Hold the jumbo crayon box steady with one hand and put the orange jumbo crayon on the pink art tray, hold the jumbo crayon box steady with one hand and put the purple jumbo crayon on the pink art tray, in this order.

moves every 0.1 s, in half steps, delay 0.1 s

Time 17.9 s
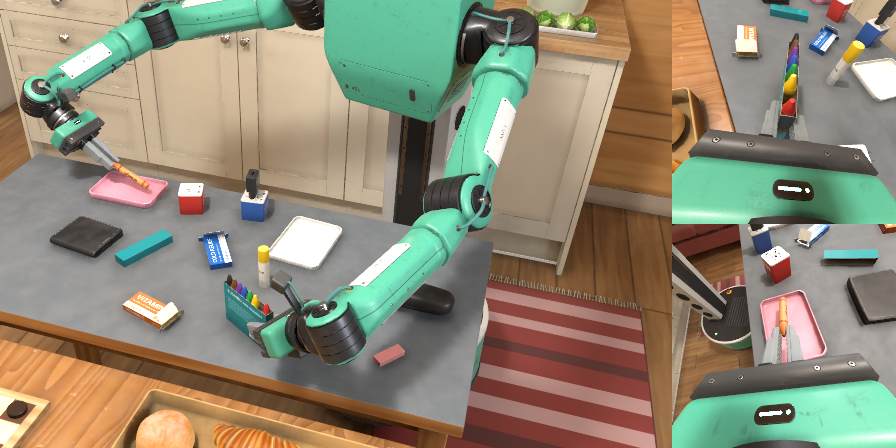C536 R383701582575557468460500408009e398651673 L470706463442554561573500568016e562670501

R506538502500502500500
R505536504500502500500
R506528502499502502500
R504518501
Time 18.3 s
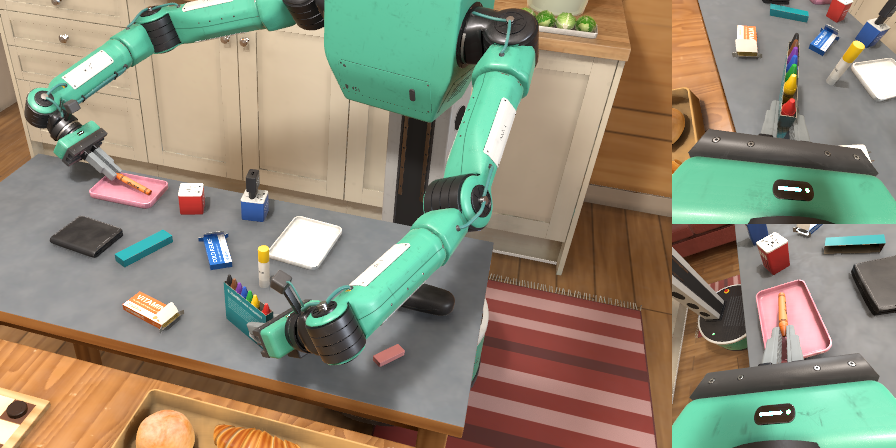C536 R383709582575557466459501409008e399653672 L470706463442554561573500568016e562670501

R504510501
R504506501500500500514
R504502501500500500509
hold
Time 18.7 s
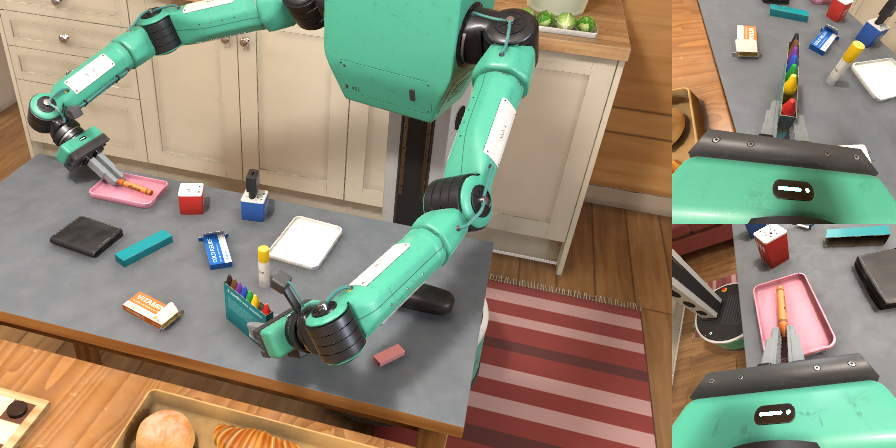C536 R384712582574557466458500409021e399654672 L470706463442554561573500568016e562670501

hold
R503500499
hold
hold
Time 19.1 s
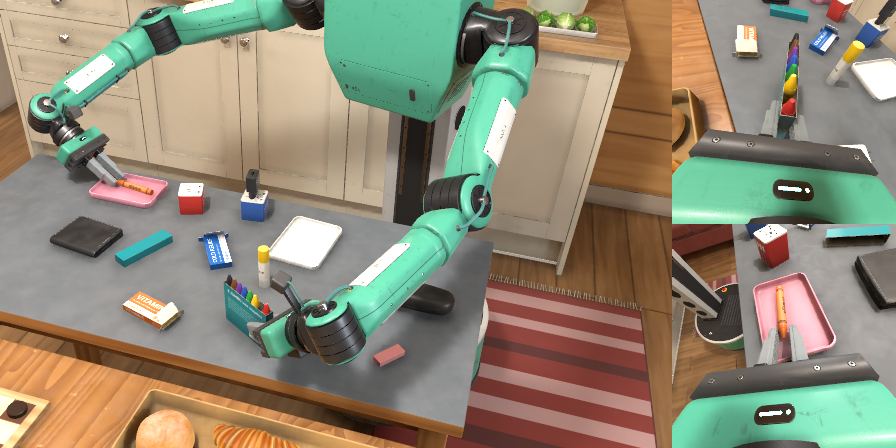C536 R384712582574557466458500409017e399654672 L470706463442554561573500568016e562670501

hold
R502488501500502500500
R501472503501504503500
R497446503503508503500
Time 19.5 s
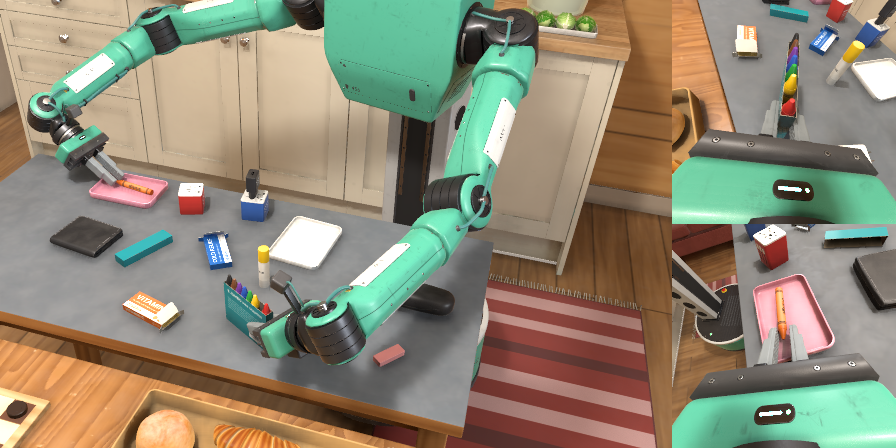C536 R383710582574557465457500410017e399654673 L470706463442554561573500568016e562670501

R496426499503514503500
R500412487506524506500
R511410472511534505500
R527424448517548505500
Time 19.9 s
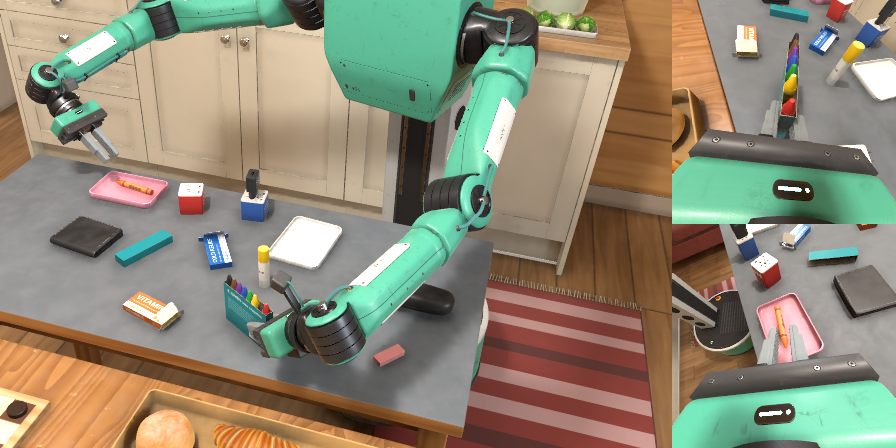C536 R382694581566562458445502417017e399647679 L470706463442554561573500568016e562670501

R542448427521560507500
R552470416525568506500
R555486410528570505500
R557492411526568504500
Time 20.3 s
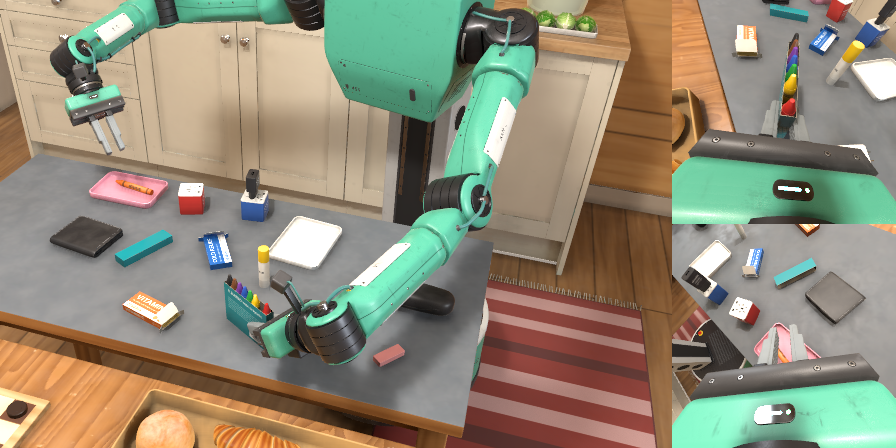C536 R391684565540573445414510450017e399641683 L470706463442554561573500568016e562670501

R555492417524564503513e486498450
R557492419526564504500
R559492420526566504500
R561492419526568504500
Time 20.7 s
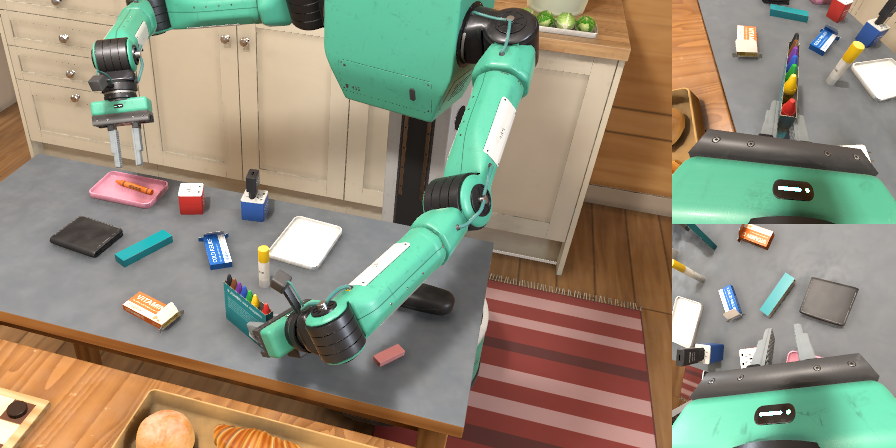C536 R402682547511584447401512498030e396641669 L470706463442554561573500568016e562670501

R561490419527570502500
R564490417526570498500
R568490416523572493500
R568488416519572487500
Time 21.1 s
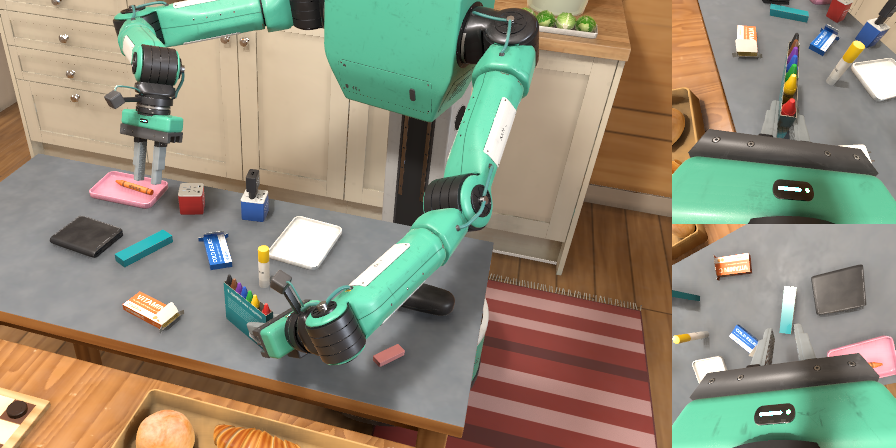C536 R415679529487593465413507550030e396642637 L470706463442554561573500568016e562670501

R571488415514572483500
R572488416509570478500
R572486416506570475500
R572488416504570474500
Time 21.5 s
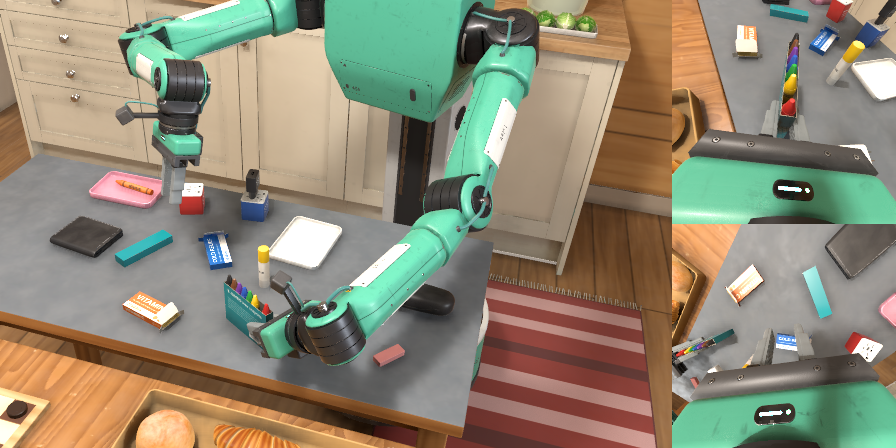C536 R430677511487598482453510588030e407641606 L470706463442554561573500568016e562670501

R573488414502570473500
R574486412503570471500
R574486412502568473500
R573488414502568473500
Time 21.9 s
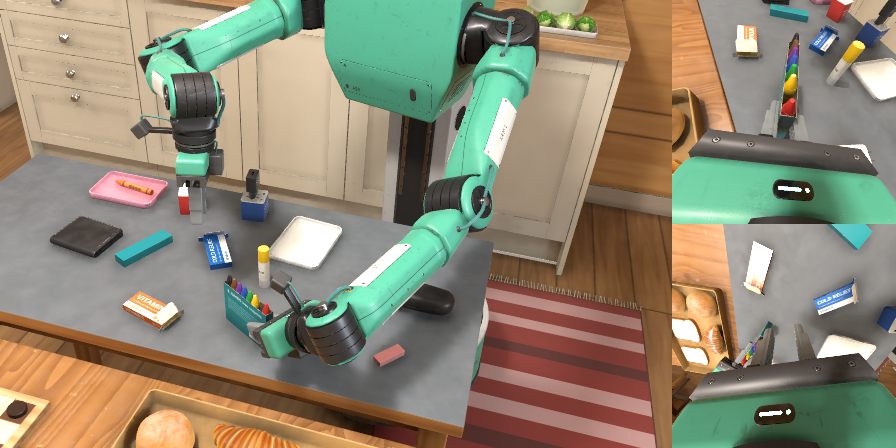C536 R446674492501599489506511599030e422641584 L470706463442554561573500568016e562670501

R571490415502568473500
R562508423500564475500
R553532433496560478500
R533552454497548484500
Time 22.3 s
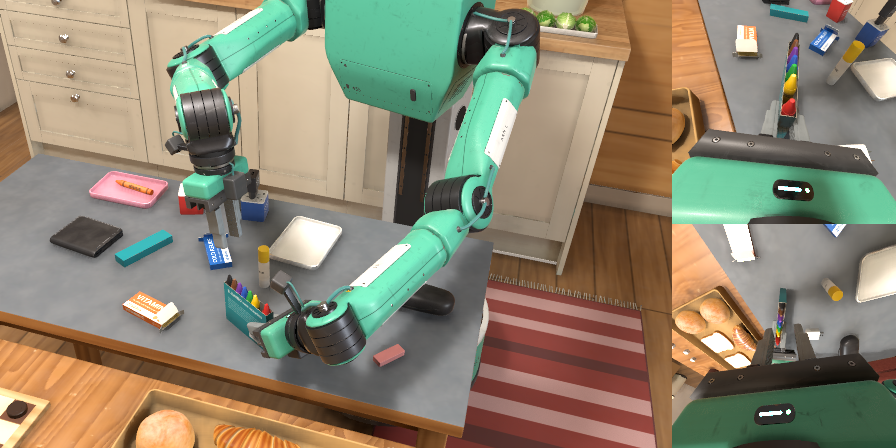C536 R460674475514598488553503584030e440639570 L470706463442554561573500568016e562670501

R518560474495534488500
R505550489495520494500
R501532496496510499500
R503518499498504499500
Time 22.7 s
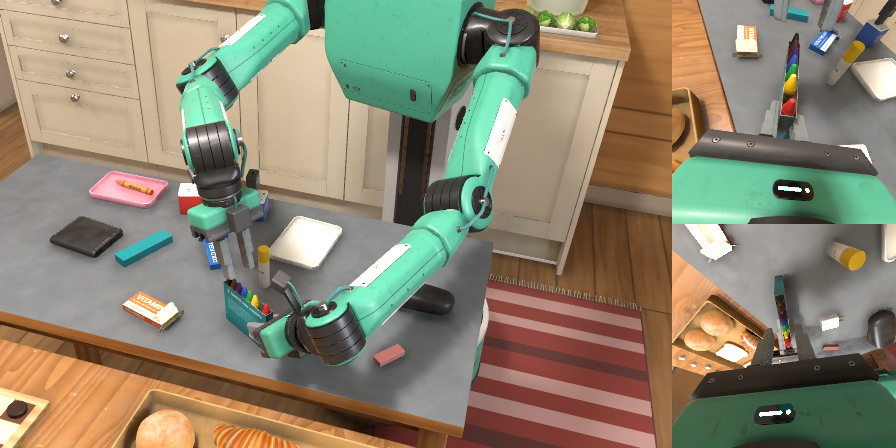C536 R463685470518597482571500570030e444646568 L470706463442554561573500568016e562670501

hold
R503502499
hold
hold
R502504501500500500494
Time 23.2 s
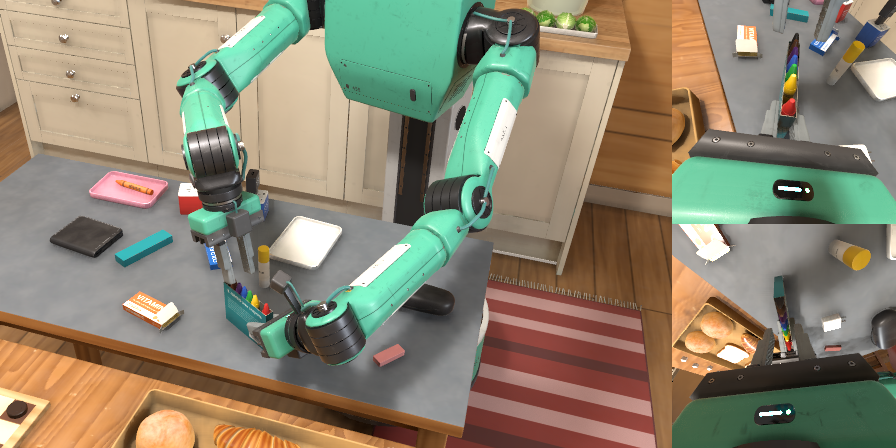C536 R464686470518597481572500569030e444647569 L470706463442554561573500568016e562670501

R502510501
R502516501
R502520501500502500500
R502524501
